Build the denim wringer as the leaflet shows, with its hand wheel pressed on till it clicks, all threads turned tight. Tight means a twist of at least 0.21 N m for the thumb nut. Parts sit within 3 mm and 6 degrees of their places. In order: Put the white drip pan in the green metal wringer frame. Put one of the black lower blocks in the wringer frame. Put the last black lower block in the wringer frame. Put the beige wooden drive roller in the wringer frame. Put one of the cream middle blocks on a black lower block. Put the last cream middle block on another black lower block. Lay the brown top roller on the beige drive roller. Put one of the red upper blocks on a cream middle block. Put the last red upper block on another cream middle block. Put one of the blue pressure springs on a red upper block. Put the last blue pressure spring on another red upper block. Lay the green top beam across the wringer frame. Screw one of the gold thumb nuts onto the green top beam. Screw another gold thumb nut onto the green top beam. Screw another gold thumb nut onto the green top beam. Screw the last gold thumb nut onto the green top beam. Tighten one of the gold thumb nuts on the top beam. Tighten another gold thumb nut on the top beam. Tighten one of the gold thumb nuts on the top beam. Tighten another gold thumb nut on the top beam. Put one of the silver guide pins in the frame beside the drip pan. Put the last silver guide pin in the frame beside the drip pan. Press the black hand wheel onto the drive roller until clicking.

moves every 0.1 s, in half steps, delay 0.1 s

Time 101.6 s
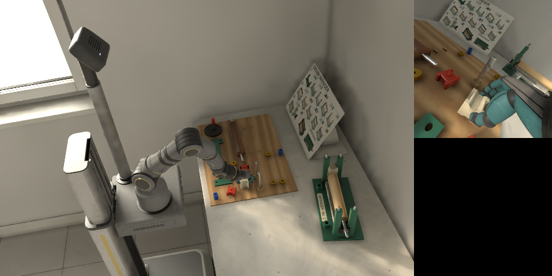C543 R493877577497597525599499516032t513517604i518562605m503562605e447764528

Rt503526492i499482495m500489497
Rt503525492
hold
hold
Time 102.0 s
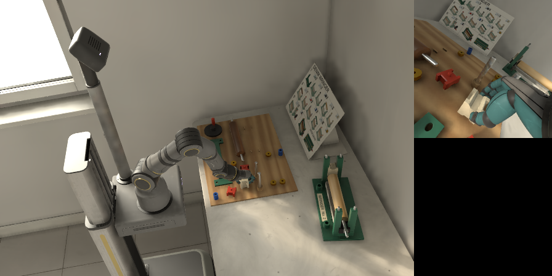C543 R493877577497597525599499516031t513517604i518561605m503562605e447764528

R500498500
R500492500
R500478498
R500460498500500502500
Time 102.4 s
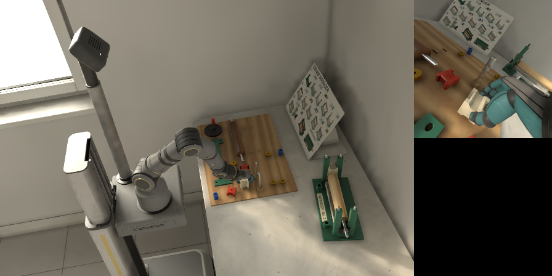C543 R493877577497597525599499516031t513517604i518561605m503562605e447764528

R500446498
R496434500
R480428502
R464430501
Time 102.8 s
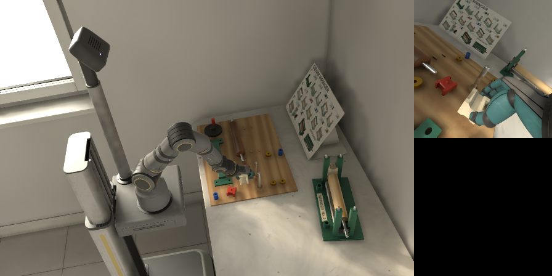C543 R493868577496597525599500516031t513517604i518561605m503562605e441758529

R460452495500512500500
R468480481500528500500
R491508458500552500500
R513524432500570502500
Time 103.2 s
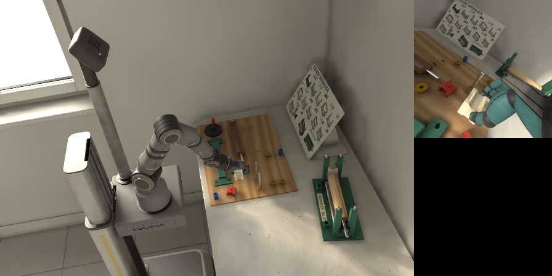C543 R487861576498597526600500507031t513517604i518561605m503562605e430750532

R544526403500584500500
R566522383500590500500e530518507
R581508374498586500500e528518499
R588492376498580500500e524514494
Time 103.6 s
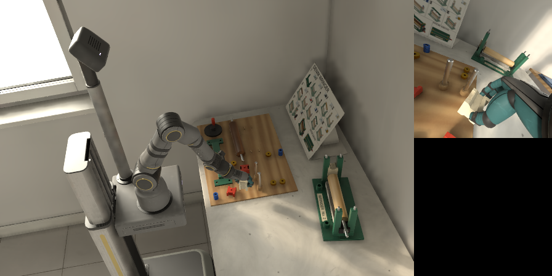C543 R494865561509596525593500463031t513517604i518561605m503562605e432751536

R588476382498570500500
R586466390500564500500
R586454394500558500500
R586444396500556500500
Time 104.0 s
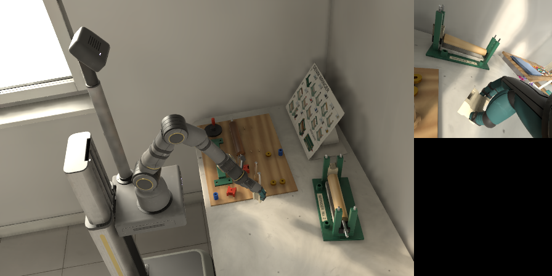C543 R508862542518597519572500430031t513517604i518561605m503562605e435753535

R588430394500554500500
R590422392500554500500
R590412394500552500500
R588406398500550500500t501526492
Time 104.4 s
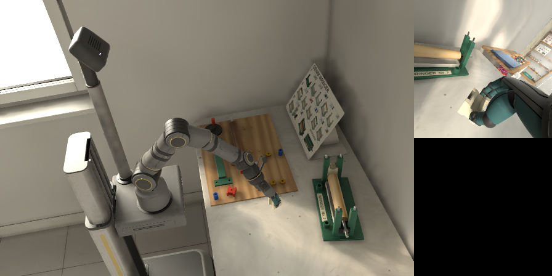C543 R522851525522597512548500412031t513517604i518561605m503562605e438755532

R586402402500550500500
R584402408500548500500
R578406416500544500500
R572414425500540498500
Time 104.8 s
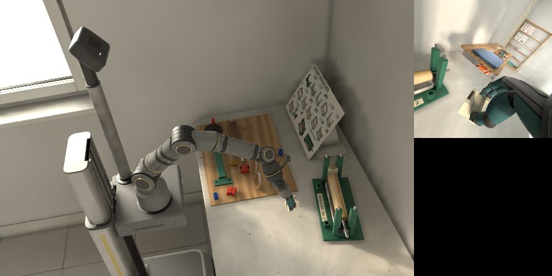C543 R536835509524597506522500402031t512517604i518561605m503562605e443760527

R561432441500536498500
R551452455500532498500
R537474471498526498500
R526492483498518498500
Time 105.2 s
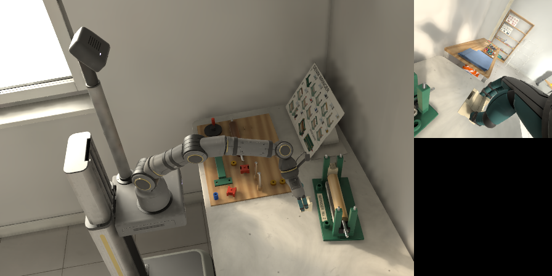C543 R545826500525597502504501400031t512517604i518561605m503562605e452770525

R514500490498512498500
hold
hold
R500498498500500500500
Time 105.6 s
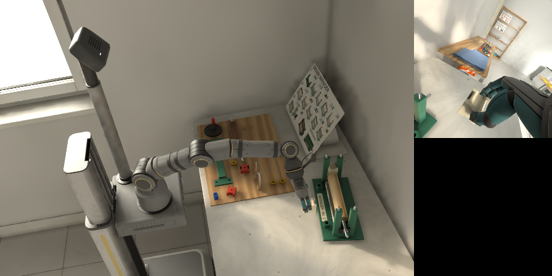C543 R548825497526597499495500400031t512517604i518561605m503562605e456777526

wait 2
R500498500
hold
B504500500
B516500500
B532500500
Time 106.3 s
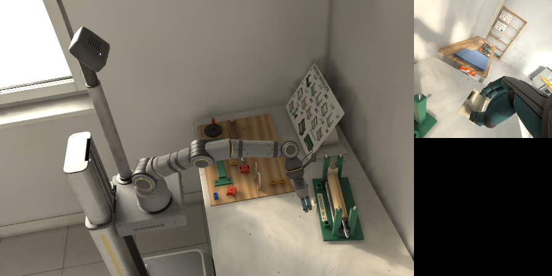C543 R548825497526597499495500400031t512517604i518561605m503562605e457778526

B547500500
B556500500
B559500500
B555500500
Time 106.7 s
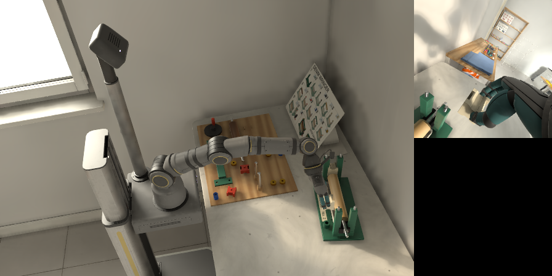C543 R565825499526597499495500400031t512517604i518561605m503562605e473778528

B545500500
B531500500
B514500500
hold
